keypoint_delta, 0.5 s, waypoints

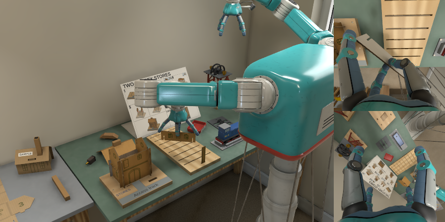R 288 393 1509, 0 100 0, -75 0 -66, 126, tips 0 -73 123, 72 0 123, 0 72 123, -72 0 123. L 31 778 1241, 0 100 1, 18 -1 98, 0, tips 0 6 122, 85 0 117, 0 -6 123, -86 0 117. Base. Camera 931, -1 47 88, 100 2 0

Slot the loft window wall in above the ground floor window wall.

R500500500t500500500m500500500 L427425475515499491488499510t500492496i494500503m500513492r505500503 B500500500
